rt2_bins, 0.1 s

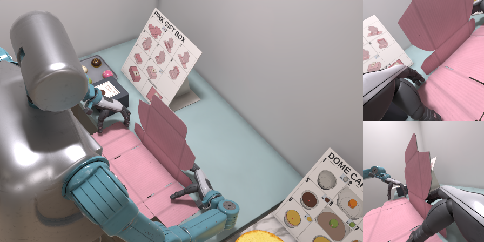R 434 -118 41, -40 75 -52, 75 60 28, 96, tips 15 -13 123, 22 106 124, 4 106 125. L 409 204 27, -8 -20 -98, -96 27 2, 85, tips 15 3 124, 21 -97 125, 4 -97 125. Base. Camera -250 -691 1319, 50 44 -74, 74 -66 11

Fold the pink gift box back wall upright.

0 123 127 127 131 122 130 0 128 128 128 128 128 128 128 128 128 126 128 123 128 128 131 31 128 128 128 128 128 128 128 128 128 128 128 128
